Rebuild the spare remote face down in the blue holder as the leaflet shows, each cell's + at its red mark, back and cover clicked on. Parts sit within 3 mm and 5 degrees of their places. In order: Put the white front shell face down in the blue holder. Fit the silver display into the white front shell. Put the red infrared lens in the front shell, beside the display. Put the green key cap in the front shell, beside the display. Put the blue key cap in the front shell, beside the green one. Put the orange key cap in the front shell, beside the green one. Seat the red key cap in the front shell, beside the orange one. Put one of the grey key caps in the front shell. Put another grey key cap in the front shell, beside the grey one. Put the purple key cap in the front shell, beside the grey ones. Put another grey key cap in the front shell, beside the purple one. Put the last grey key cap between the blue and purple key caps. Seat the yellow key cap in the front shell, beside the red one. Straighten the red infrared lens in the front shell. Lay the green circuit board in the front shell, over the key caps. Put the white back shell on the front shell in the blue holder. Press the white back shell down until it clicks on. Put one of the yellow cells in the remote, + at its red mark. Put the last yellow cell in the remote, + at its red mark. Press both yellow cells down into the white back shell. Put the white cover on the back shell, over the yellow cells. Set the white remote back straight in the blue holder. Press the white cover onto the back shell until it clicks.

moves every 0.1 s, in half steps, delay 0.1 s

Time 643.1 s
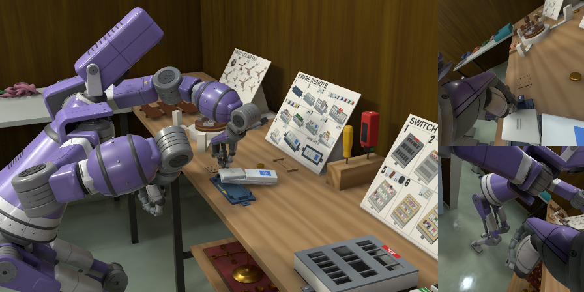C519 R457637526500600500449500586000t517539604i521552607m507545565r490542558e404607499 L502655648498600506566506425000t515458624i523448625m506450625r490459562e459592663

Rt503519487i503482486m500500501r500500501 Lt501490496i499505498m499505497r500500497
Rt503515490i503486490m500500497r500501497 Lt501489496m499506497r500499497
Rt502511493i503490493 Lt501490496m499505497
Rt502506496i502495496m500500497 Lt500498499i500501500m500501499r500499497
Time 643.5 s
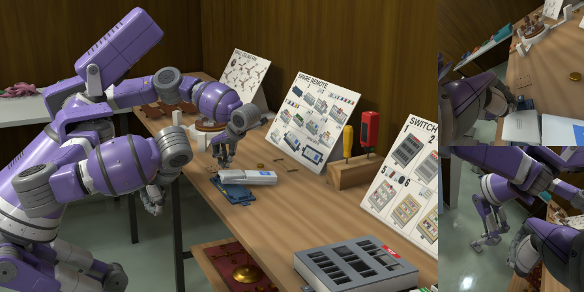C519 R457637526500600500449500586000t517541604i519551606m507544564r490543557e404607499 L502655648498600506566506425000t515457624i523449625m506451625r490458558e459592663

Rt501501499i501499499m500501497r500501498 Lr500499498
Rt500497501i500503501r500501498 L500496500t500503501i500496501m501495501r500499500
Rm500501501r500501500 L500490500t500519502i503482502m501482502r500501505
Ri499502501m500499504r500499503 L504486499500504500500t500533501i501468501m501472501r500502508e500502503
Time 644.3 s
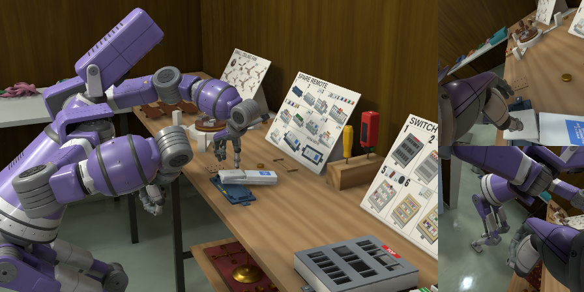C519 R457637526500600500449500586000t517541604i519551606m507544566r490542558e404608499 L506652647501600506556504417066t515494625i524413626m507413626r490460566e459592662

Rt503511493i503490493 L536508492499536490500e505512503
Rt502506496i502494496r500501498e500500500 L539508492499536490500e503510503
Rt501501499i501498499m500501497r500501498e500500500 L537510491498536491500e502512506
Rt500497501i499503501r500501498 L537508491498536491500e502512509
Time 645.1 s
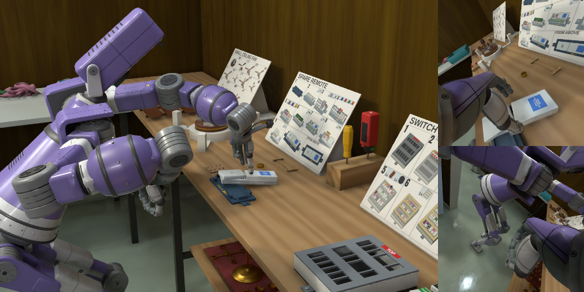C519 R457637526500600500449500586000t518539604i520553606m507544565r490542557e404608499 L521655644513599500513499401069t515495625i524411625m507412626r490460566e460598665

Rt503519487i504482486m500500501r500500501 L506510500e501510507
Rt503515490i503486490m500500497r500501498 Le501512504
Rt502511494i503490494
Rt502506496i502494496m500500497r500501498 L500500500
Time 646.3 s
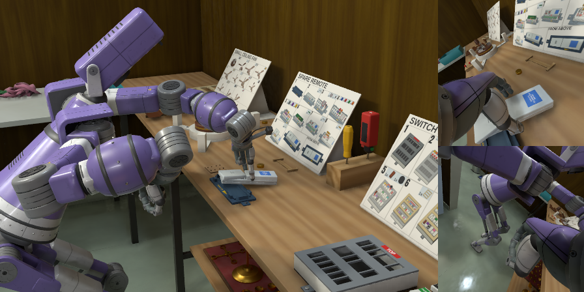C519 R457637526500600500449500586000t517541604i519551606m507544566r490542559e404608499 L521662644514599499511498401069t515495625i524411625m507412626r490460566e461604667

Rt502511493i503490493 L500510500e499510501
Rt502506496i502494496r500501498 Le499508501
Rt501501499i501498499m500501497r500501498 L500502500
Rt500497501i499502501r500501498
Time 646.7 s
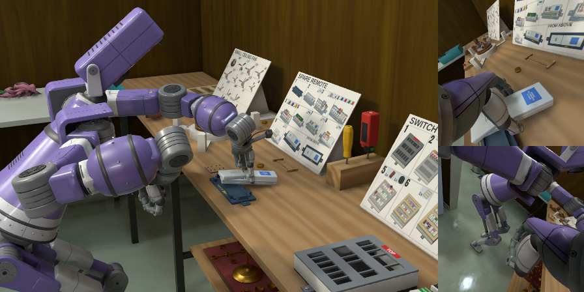C519 R457637526500600500449500586000t518541604i523551606m507545562r490543556e404608499 L521663644514599500511498401069t515495625i524411625m507412626r490460566e461606667

Rt499497501i497503502m500501500r500500499 Lt500501500i500502500m500501500
Ri499502501m500499504r500499502 Lt500497500i500505500m500505500
Rt501505498i501495497m499499506r500498504 Li500506500
Rt502514492i502487491 Li500505500m500505500
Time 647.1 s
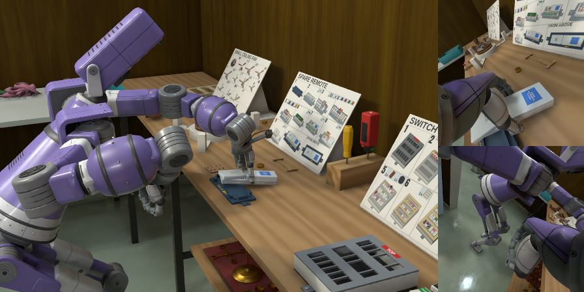C519 R457637526500600500449500586000t517539604i520552607m507544565r490542557e404608499 L521663644514599500511498401063t515494625i524416625m507415626r490460566e461606667

Rt503520487i503482486m500500501r500500501 Lt500497500i500505500m500505500
Rt503515490i503486490m500500497r500501498 Lt500497500i500505500m500505500
Rt502510493i502490493 Lt500497500i500505500m500506500
Rt502506496i502494496m500500497r500501498 Lt500497500i500505500m500506500
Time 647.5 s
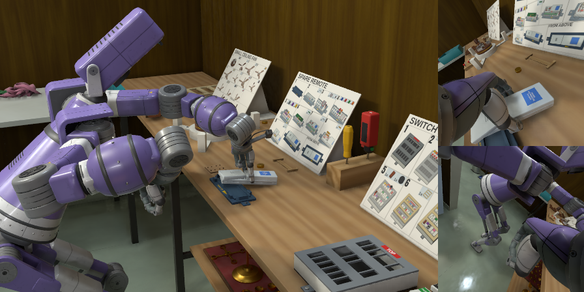C519 R457637526500600500449500586000t517541604i519551606m506544564r490543557e404608499 L521663644514599500511498401054t515490625i524422625m507421626r490460566e461606667

Rt501501499i501499499m500501497r500501498 Lt500496500i500505500m500506500
Rt500496501i499503501r500501498 Lt500501499i500505500m500500499
Rm500501500r500500501 Lt500494500i500502500m500503499
Rm500499503r500499503 Lt500484499i499505499m499507498r500500497
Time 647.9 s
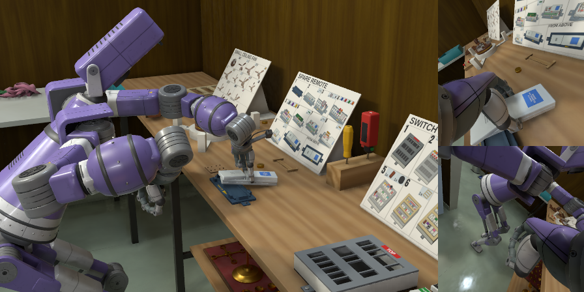C519 R457637526500600500449500586000t517538604i520553607m506545561r490544555e404608499 L521663644514599500511498401052t515491624i524425626m507424625r490460566e461606667

Rt501505498i501495498m500499505r500498504 Lt501475497i499509498m499511497
Rt502514492i502487492m500499504 Li499510498m499511497r500500497
Rt503520486i503482486m500500501r500500501 Lt502475496i499512498m500514497r500500497
Rt502516490i502487490m500500497r500501497
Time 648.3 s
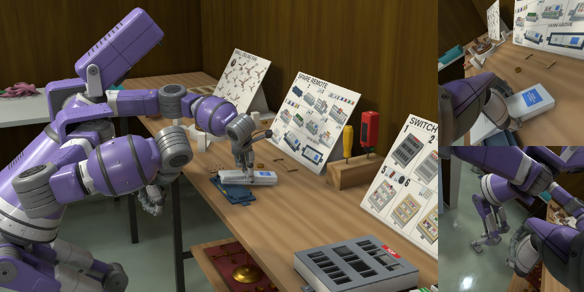C519 R457637526500600500449500586000t517541604i520551606m506544566r490542559e404608499 L521663644514599500511498401048t515488625i524425625m506425625r490460562e461606667

Rt502511493i503490493r500501497 Lr500500497
Rt502506496i502495496 Lr500499497
Rt501501499i501499499m500501497r500501498 L500498500
Rt500497501i500503501r500501498 L500496500t501475496r500499497
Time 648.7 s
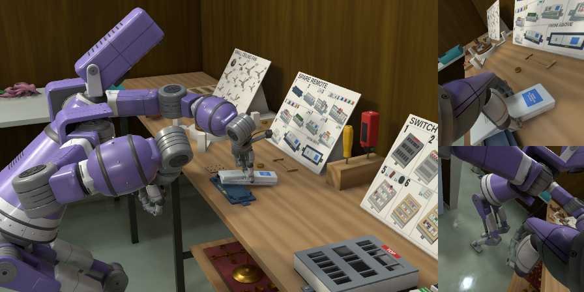C519 R457637526500600500449500586000t518541604i523551605m506545562r490543555e404608499 L521663644514599500511498401048t515489625i524425625m507425626r490459559e461606667

Rt499497501m500501500r500500501 L500492500e500506503
Rm500499504r500499503 L500490500e500508503
Rt501505498i500495498m500499506r500498504 L500488500m499513496r500499499
Rt502514492i502487492m500499504r500499503 L500488500
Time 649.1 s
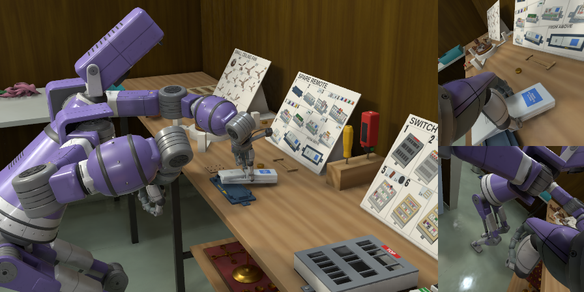C519 R457637526500600500449500586000t517539604i520553606m506544565r490542557e404608499 L521661644514599500511498401048t515489625i524425625m506425626r490458556e461607667

Rt503520487i503482487m500500501r500500501 L500488500
Rt503515490i503486490m500500497r500501498 L500492500
Rt502511493i503490493 L500494500
Rt502506496i502494496m500500497r500501498
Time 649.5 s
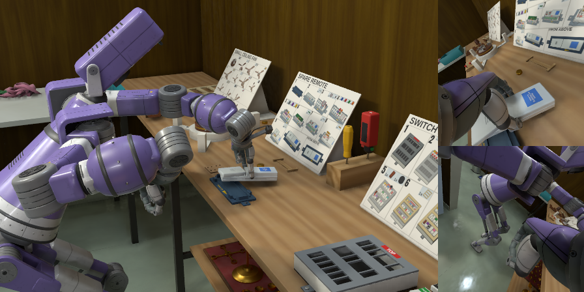C519 R457637526500600500449500586000t517541604i519551606m506544564r490543557e404608499 L521659644514599500511498401048t515489625i524425625m506425626r490457556e461606667

Rt501501499i501499499m500501497r500501498
Rt500497501i499503501r500501498
Rt499497501m500501500r500499500
Ri499502501m500499503r500499502 L500498500500502497500
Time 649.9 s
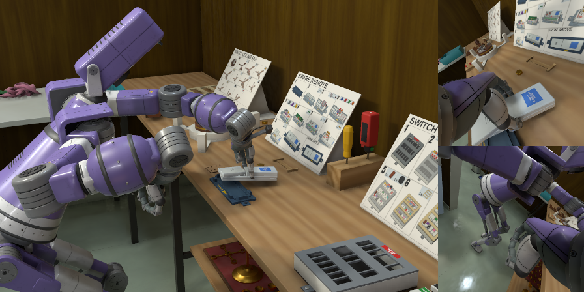C519 R457637526500600500449500586000t517539604i520553607m506545561r490544555e404608499 L521659644514599500511498401048t515489625i524425625m506425626r490457556e461606667

Rt501505497i501495497m500499505r500498504 L500496500500504497500
Rt502514492i503487492 L497492500502506496500
Rt504520487i504482486m500500501r500500501 L496490498502510496500
Rt503515490i503486490m500500497r500501498 L495490497500514494500
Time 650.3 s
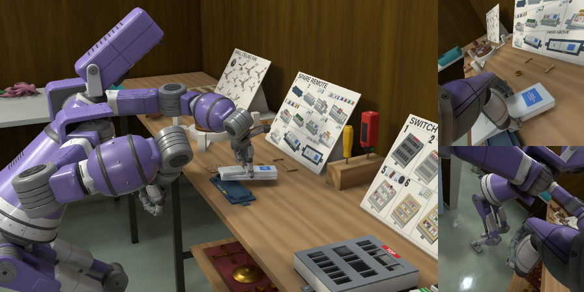C519 R457637526500600500449500586000t517541603i519551606m506544566r490542559e404608499 L521658644517599500506499400048t515489625i524425625m506425626r490457556e461605670

Rt502511493i503490493 L495490497500520494500
Rt502506496i502494496r500501498 L492492494500524494500
Rt501501499i501498499m500501497r500501498 L489494494502528496500
Rt500497501i499503501r500501498 L488496492500530497500
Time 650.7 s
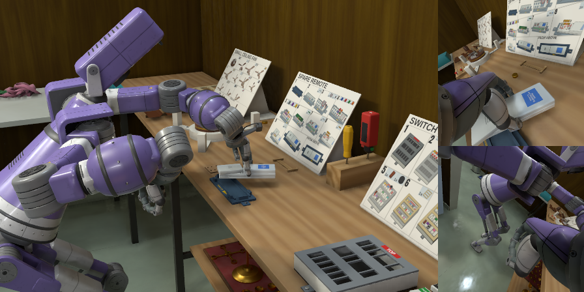C519 R457637526500600500449500586000t518541604i523550606m506544562r490543556e404608499 L519657643521598497490499401048t515489625i524425625m506425626r490457556e460603676

Rm500501501r500500499 L488496492500530500500
Rm500499504r500499502 L488498492499532501500
Rt501505498i501495498m500499505r500498504 L488498492500532500500
Rt502514492i503487492m500499504 L488498492500532500500e493484528
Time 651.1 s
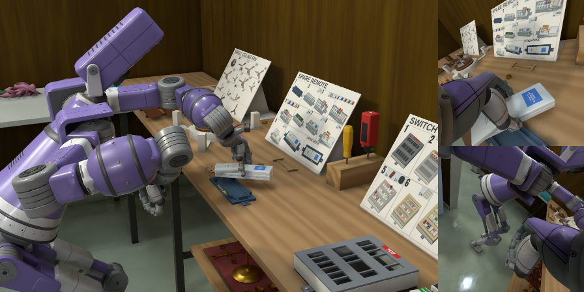C519 R457637526500600500449500586000t518539604i520553606m506544565r490542557e404608499 L517656641520598492468499405048t515489625i524425625m506425626r490457556e459602683

Rt503520487i504482486m500500501r500500501 L488498492500532500500
Rt503515490i503486490m500500497r500501498 L488498492499532501500
Rt502511493i503490493m500500497 L486500491499534501500
Rt502506496i502494496m500500497r500501498 L486500491500534500500
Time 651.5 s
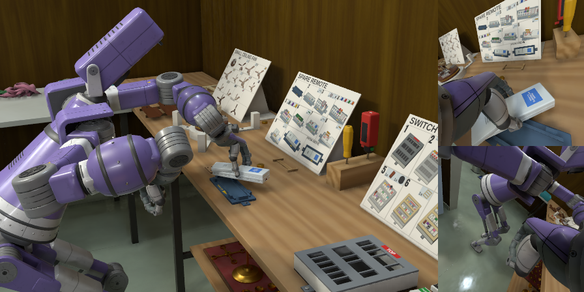C519 R457637526500600500449500586000t517541604i519551606m507544564r490543557e404608499 L514656639517598488446499416048t515489625i524425625m506425626r490457556e457600689

Rt501501499i501498499m500501497r500501498 L488500492500532500500
Rt500497501i499502501r500501498 L489500491500532500500
Rt499497501i497503502m500501501r500499500 L489500491500532500500
Ri499502501m500500504r500499503 L486500491500532500500e488492526
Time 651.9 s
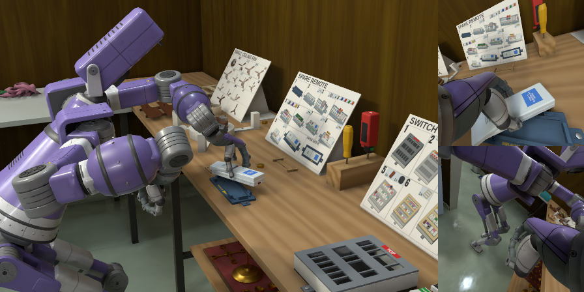C519 R457637526500600500449500586000t517539604i520553607m506545561r490544555e404608499 L512656637515598485428500430048t515489625i524425625m506425626r490457556e455600695

Rt501505498i501495497m500499505r500498504 L486502491499534501500t500475496r500499500
Rt502514492i502487491 L488502492499532501500
Rt503520487i503482486m500500501r500500501 L488502492500530500500
Rt503515490i503486490m500500497r500501498 L491502492500528500500
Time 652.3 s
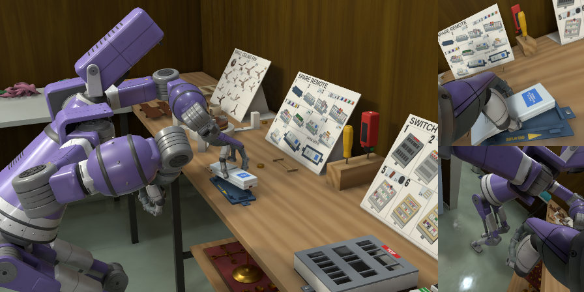C519 R457637526500600500449500586000t517541604i520551606m506544566r490542558e404608499 L509657635510598481414499449048t514489625i524425625m506425626r490457556e453599700

Rt502510493i502490493 L492502494500526500500
Rt502506496i502494496m500500497r500501498 L493502495500520500500
Rt501501499i501499499m500501497r500501498 L493504495500516500500
Rt500496501i499503501r500501498 L497504497500510500500
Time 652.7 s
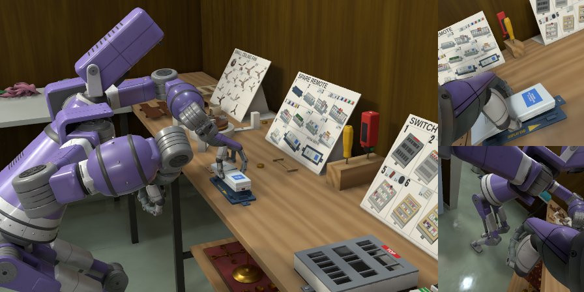C519 R457637526500600500449500586000t518541604i523550606m507545562r490543556e404608499 L507658634507598480407499463048t514489625i524425625m506425626r490456556e451600703

Ri497504502m500500501r500500499 L499504499500506500500e499496501
Rm500499504r500499502
Rt500505497i500495497m500499505r500498504
Rt502514492i502487491
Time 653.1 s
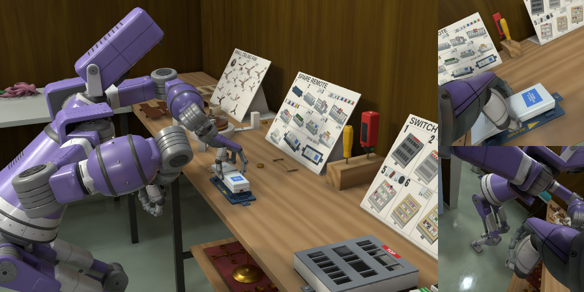C519 R457637526500600500449500586000t517538604i520553607m507544565r490542557e404608499 L507658633507598480406500465048t514489625i524425625m506425626r490456556e451599704

Rt503520487i504482486m500500501r500500501 Lm500514495
Rt503516490i504486490m500500497r500501498
Rt502511494i503490494 L499502499
Rt502506496i502494496r500501498 L500504497499500501500
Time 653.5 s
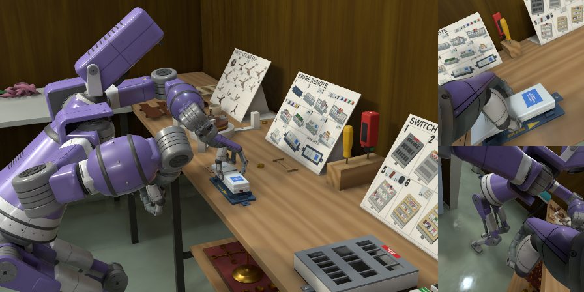C519 R457637526500600500449500586000t517541604i519551606m507544563r490543557e404608499 L507658633507598480406500465048t514489625i524426625m506425625r490456556e451600703

Rt501501499i501498499m500501497r500501498 L502506496
Rt500497501i499503501r500501498 L502506496497498500500
Rm500501500r500499500 L501508499
Rm500499504r500499503 L500508500
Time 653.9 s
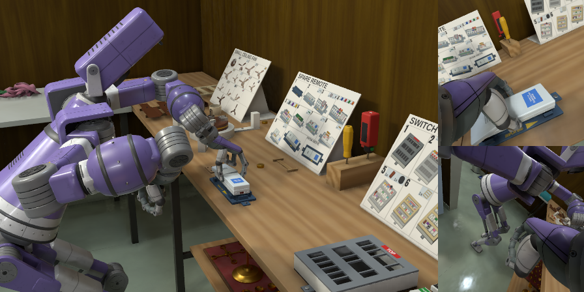C519 R457637526500600500449500586000t517539604i520553607m507545561r490543555e404608499 L507660633507597479407499464048t514489625i524426625m506425625r490456556e451601703

Rt501505498i501495498m500499506r500498504 L500506500
Rt502514492i503487491m500499504 L500506500
Rt503520487i504482486m500500501r500500501 L500506500
Rt502515490i503486489m500500497r500501498 L500506500
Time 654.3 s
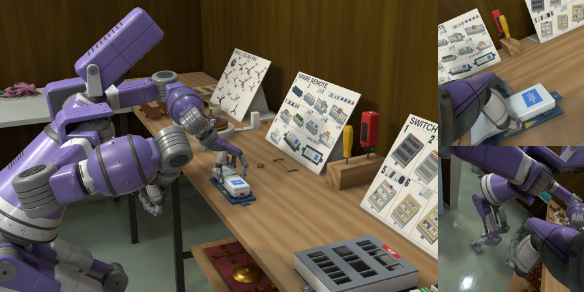C519 R457637526500600500449500586000t517541604i519551606m507544566r490542559e404608499 L507661633507597479407499464048t514489625i524425625m506425625r490456556e451602703

Rt502511493i503490493 Lt502475496
Rt502506496i502494496m500500497r500501498
Rt501501499i501498499m500501497r500501498
Rt500497501i500502501r500501498
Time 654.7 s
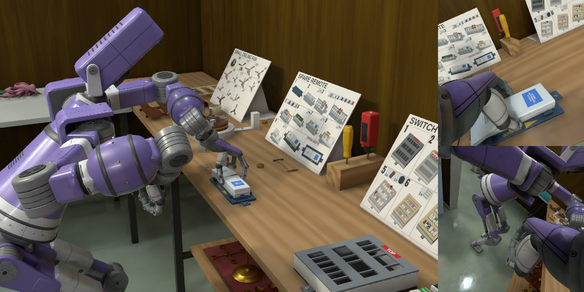C519 R457637526500600500449500586000t518541604i523551606m507544562r490543556e404608499 L507662633507597479407499464048t515489625i524425625m506425625r490456556e451602703

Rt499497501i497503502m500501500r500500499 Lt502477496i499510498m500512496
Rm500500503r500499502 Lt501490499i499505499m500506498
Rt500505498i500495497m500499505r500498504 Lt500501500i500499500m499500500
Rt502514492i502487491 Lm500499500
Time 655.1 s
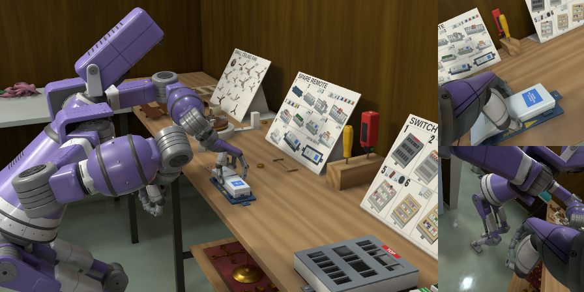C519 R457637526500600500449500586000t517539604i520553607m507545564r490542557e404608499 L507662633507597479407499464050t515490625i523425625m506425625r490456556e451602703

Rt503520487i504482486m500500501r500500501 Lt500501500i500498500m500498500
Rt503515490i503486490m500500497r500501498 Lt500501500i500498500m500498500
Rt502511493i503490493 Lt500503500i500496500m500496500
Rt502506496i502494496m500500497r500501498 Lt500507500i500490500m500490500r500502504
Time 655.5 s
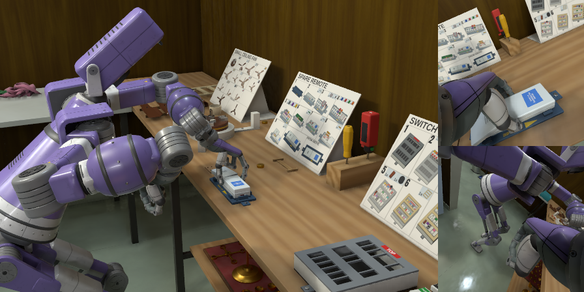C519 R457637526500600500449500586000t517541604i519551606m507544563r490543557e404608499 L507662633507597479407499464055t515492625i523422625m506422625r490456556e451602703

Rt501501499i501499499m500501497r500501498 Lt500504500r500503506
Rt500496501i499503501r500501498 Lt500501500r500503507
Rm500500501r500499500 Lt500498500r500501505
Rm500499504r500499503 Lr500500504
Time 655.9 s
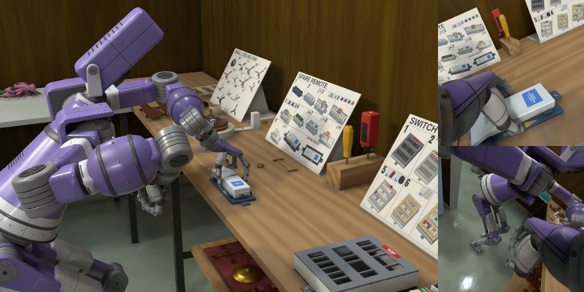C519 R457637526500600500449500586000t517539604i520553607m507545561r490543555e404608499 L507662633507597479407499464067t515495625i523413625m506413625r490460563e451602703

Rt501505498i501495498m500499506r500498504
Rt502514492i503487492 Lt500499500
Rt504520486i504482486m500500501r500500501
Rt503516490i503486490m500500497r500501498 Lt500501500i500498500m500498500
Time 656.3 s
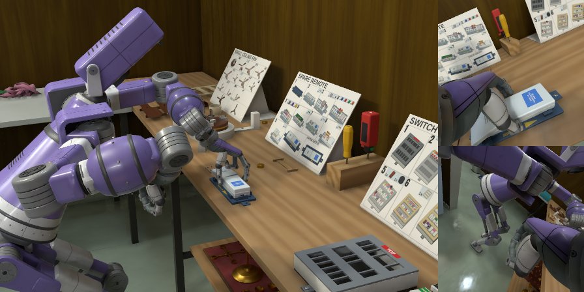C519 R457637526500600500449500586000t517541604i520551606m507544566r490542559e404608499 L507662633507597479407499464066t515494625i523413625m506413625r490460566e451602703

Rt502511493i503490493 L500496500
Rt502506496i502494496m500500497r500501498 L500490500m500499500
Rt501501499i501499499m500500497r500501498 L499480501
Rt500497501i500503501r500501498 L497472503503498500500
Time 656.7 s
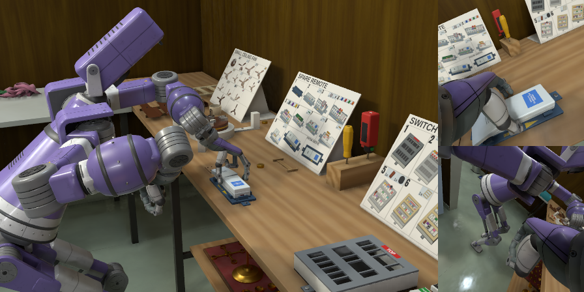C519 R457637526500600500449500586000t517541604i520551606m507544562r490543556e404608499 L507660633507597479407499464069t515495625i524411625m506411625r490460566e451601703

Rt500497501m500501500r500500499 L494472511507494502500
Ri500502501m500500503r500499502 L489476521511490504500e497466497
Rt501505498i501495498m500500505r500498504 L484484533515486505500e499470493
Rt502514492i503487491 L479490540522482507500e501474492
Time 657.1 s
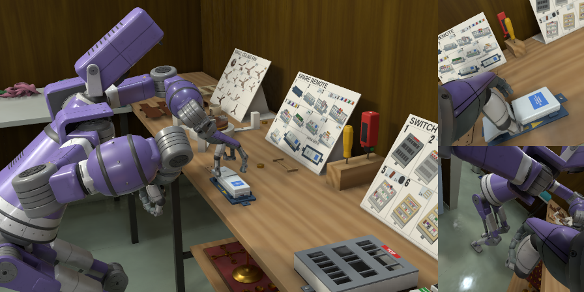C519 R457637526500600500449500586000t517539604i520553607m507544564r490542557e404608499 L505655637506599486409500458069t515495625i523411625m506411625r490460566e451596703

Rt504520487i504482486m500500501r500500501 L479496543522480507500e502482490
Rt503516490i503486489m500500497r500501498 L482500537519482507500e501484492
Rt502511493i503490493 L488504526514488507500
Rt502506496i502494496m500500497r500501498 L493504514507492505500
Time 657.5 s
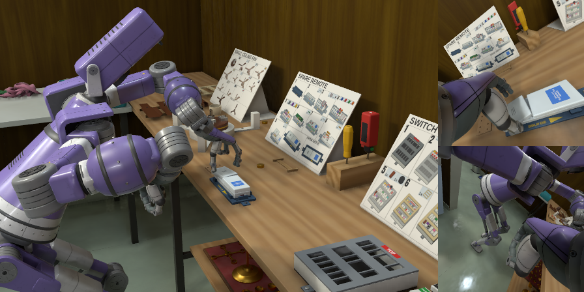C519 R457637526500600500449500586000t517541604i519551606m507544563r490543557e404608499 L501655645502600500415502447069t515495625i523411625m506411625r490460566e451593701

Rt501501499i501498499m500501497r500501498 L497504505
Rt500497501i499503501r500501498
Rt499497501m500501501r501500500
Rm500499504r500499503
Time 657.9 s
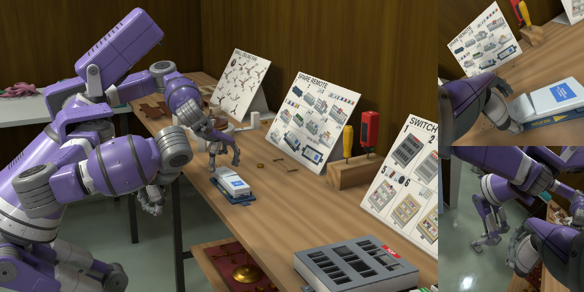C519 R457637526500600500449500586000t518539604i520553607m507545561r490544555e404608499 L501655646502600501416502446069t515495625i523411625m506411625r490460566e451593701

Rt501505497i501495497m500499505r500498504
Rt502514492i503487492m500499504 L500504500
Rt504520487i504482487m500500501r500500501 L500508500
Rt503515490i503486490m500500497r500501498 L500514500
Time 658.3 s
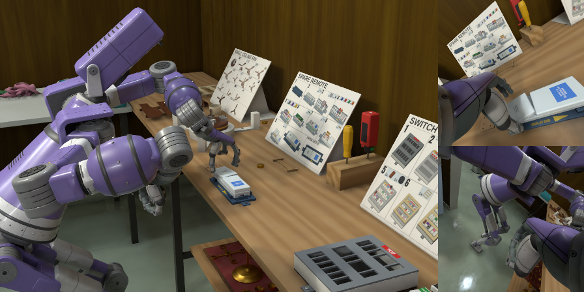C519 R457637526500600500449500586000t517541603i519551606m507544566r490542559e404608499 L501656646501600501416502446069t515495625i523411625m506411625r490460566e451593701

Rt502511493i503490493m500500497 L500520500
Rt502506496i502494496m500500497r500501498 L501520501
Rt501501499i501498499m500501497r500501498 L503516500
Rt500497501i499503501r500501498 L501508499
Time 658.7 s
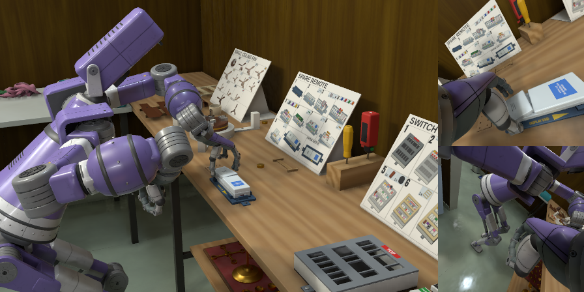C519 R457637526500600500449500586000t518541604i523551606m507544562r490543556e404608499 L501660646501600501416502446069t515495625i523411625m506411625r490460566e452596701

Rm500501501r500500499 L500504500
Rm500500504r500499502
Rt501505498i501495498m500499505r500498504
Rt502514492i503487492 Li500501500m500501500
